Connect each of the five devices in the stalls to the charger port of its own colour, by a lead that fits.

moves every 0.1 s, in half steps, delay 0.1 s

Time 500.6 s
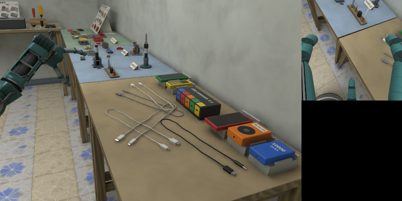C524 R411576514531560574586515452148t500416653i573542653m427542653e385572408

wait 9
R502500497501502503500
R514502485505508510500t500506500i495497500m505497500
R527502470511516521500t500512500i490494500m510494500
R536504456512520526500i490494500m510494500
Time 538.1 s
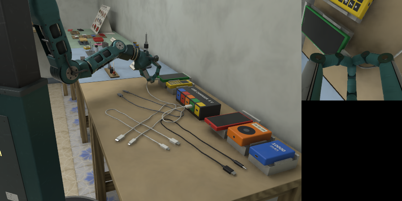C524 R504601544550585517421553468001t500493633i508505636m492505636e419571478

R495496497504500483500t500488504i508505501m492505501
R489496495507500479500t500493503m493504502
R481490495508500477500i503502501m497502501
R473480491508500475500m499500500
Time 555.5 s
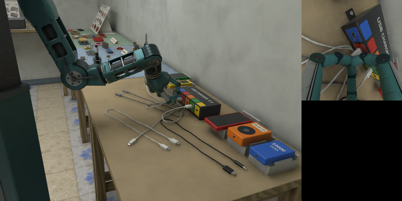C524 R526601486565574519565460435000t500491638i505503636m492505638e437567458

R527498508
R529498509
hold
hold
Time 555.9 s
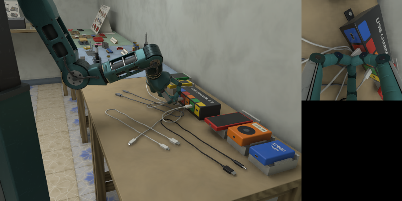C524 R526601486564574519565460435000t500491638i505503636m492505638e438567458

R514498505500500498500t500520481i477487474m526485471
R502500502500500500500t500510490i489493487m515492485
R498500500500500498500t500497497i504502498m499500496
R494498499501500494500t500492499i510506500m493504498
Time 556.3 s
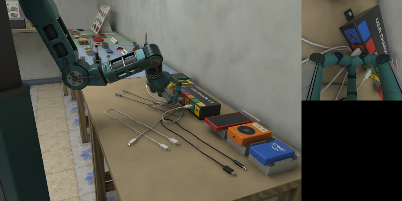C524 R526601486565574519565460435000t500491637i505503636m492505638e436567458

R482488494503500492500t500491499m492504499
R473476492503500488500t500493501m493504501
R469468489503500486500t500497500m497502501
R467462485505502488500t500500501m500500501
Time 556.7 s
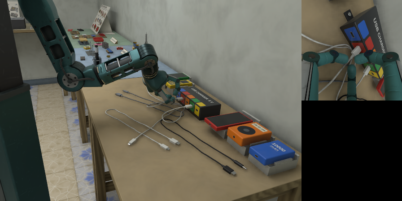C524 R523598486569570520562457435017t500483636i514508636m485509636e432569457

R468462473505516490500
R469464461503528490500t500501500
R474472451503534490500
R479480444505536488500
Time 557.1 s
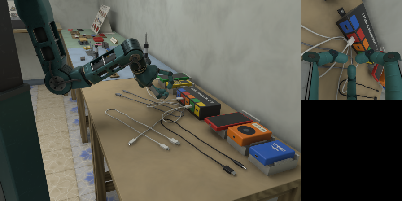C524 R516589478577562512548454426018t500483637i515509636m485509637e418572455

R483488440503536488500
R487492439503536490500
R489494439503536494500
R491498439502536498500
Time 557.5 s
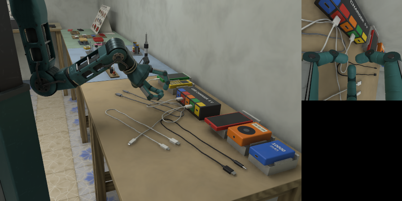C524 R513586465582557492523454414018t500483636i515509636m485509637e409572455

R493500439504536504500
R495502443505534512500
R497502445507532517500
R499504448510532519500
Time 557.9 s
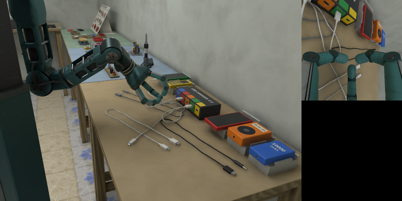C524 R511586451574562473503457410018t500483636i515509636m485509637e411572454

R501506450512530519500
R500508454512528521500
R502512454514526523500
R504514456516524522500
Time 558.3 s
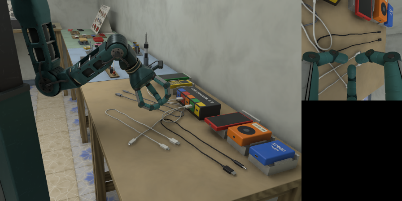C524 R510588440557574465488465407018t500483636i515509636m485509637e420571452

R506518456516524522500
R506522458516526520500
R507530463516526518500
R511534471515524515500
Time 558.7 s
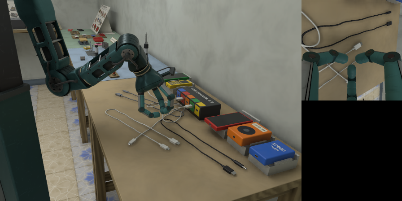C524 R511593431538586466475474407018t500483636i515509636m485509637e429569449

R508524483509514509500
hold
hold
hold
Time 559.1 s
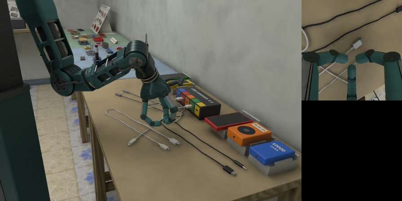C524 R512597428530590468469478408018t500483636i515509636m485509637e432568447

hold
R513514485
R527528472
R526534474
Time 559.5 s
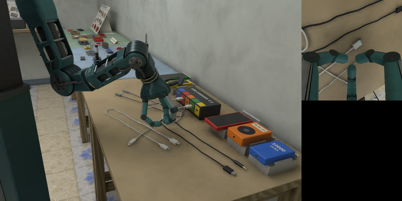C524 R514599426530590468469478408018t500483636i515509636m485509637e433568446

R518534484
R509530491
R504524496
R500518498500500498500
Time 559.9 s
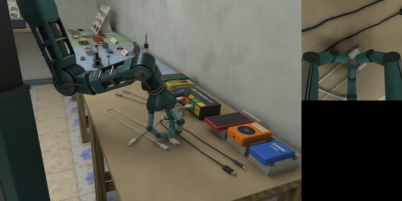C524 R517606422530590468469478408018t500483636i515509636m485509637e434567445

R500514500
R500508500
hold
hold
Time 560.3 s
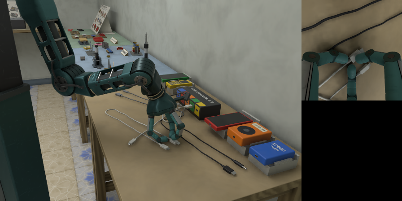C524 R518608422531590468469478408017t500483636i515509636m486508636e434568445

R500504500t500504500i496498500m504498500
hold
R500504502t500504500i496498500
hold
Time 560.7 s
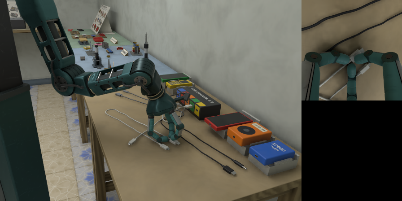C524 R517609422531590468469478408010t500487636i512507636m489506636e434568445

Rt500507496i490494493m510494493
R500504500t500514490i482489484m518490484
Rt500517486i479488479m522487478
Rt500513490i485491488m518490484
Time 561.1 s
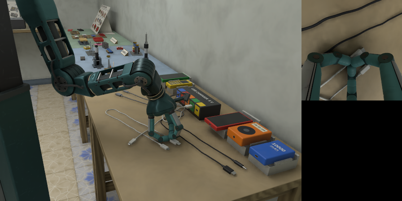C524 R517609422531590468469478408001t500490635i506503632m491505635e434568445

Rt500517486i480489481m523487477
Rt500518485i480488480m524486476
Rt500519484i479488479m525486474
Ri478488478
R500500500
R500494500t500520483m525485473
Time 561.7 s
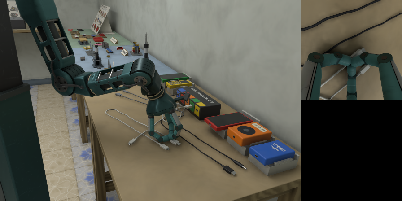C524 R517609422531590468469478408000t500491636i506503633m492505636e434568446

R500484500t500519484i479488479m524486475
R502474500t500516487i482490484m521488480
R500466500t500515488i483490485m520488481
R500462500
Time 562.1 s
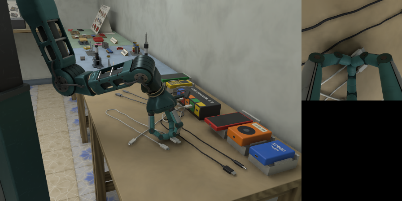C524 R518606422531590468469478408000t500491636i506503634m492505636e434567445

R500468500t500516487
hold
hold
hold
